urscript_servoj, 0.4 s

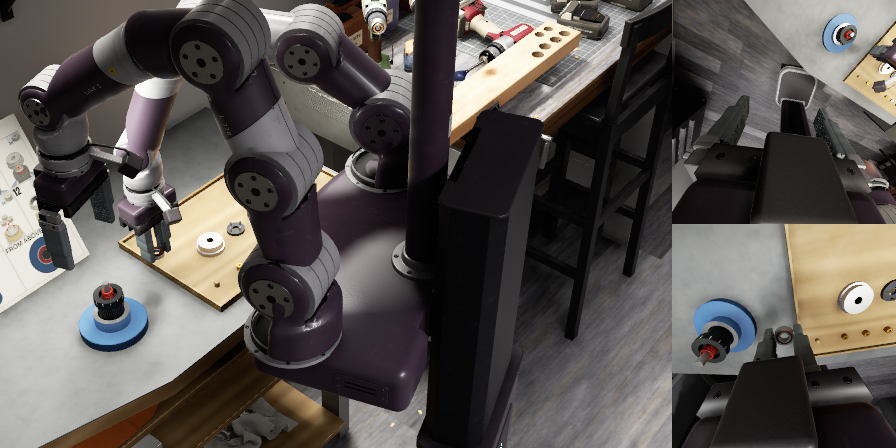R joints -10 48 24 86 -1 22 31, 467 -117 98, -1 -1 -100, -33 -94 1, 27. L joints -1 4 3 117 0 55 1, 371 184 399, 0 0 -100, 0 -100 0, 94. Torso joints 835. Base. Camera -344 1052 1309, 28 -71 -64, -93 -36 -1
servoj([-0.1796, 0.8374, 0.4236, 1.4953, -0.0222, 0.3910, 0.5351]) # right
rq_move(183) # right
servoj([-0.0166, 0.0772, 0.0532, 2.0488, -0.0003, 0.9621, 0.0166]) # left
rq_move(0) # left
set_torso([0.835])
set_base([0.000, 0.000, 0.0000])

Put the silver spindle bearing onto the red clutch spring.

servoj([-0.3464, 0.8323, 0.3222, 1.3949, 0.0009, 0.5962, 0.6806]) # right
rq_move(254) # right
servoj([-0.0160, 0.0777, 0.0532, 2.0482, 0.0007, 0.9619, 0.0155]) # left
set_base([0.000, 0.000, 0.0003])
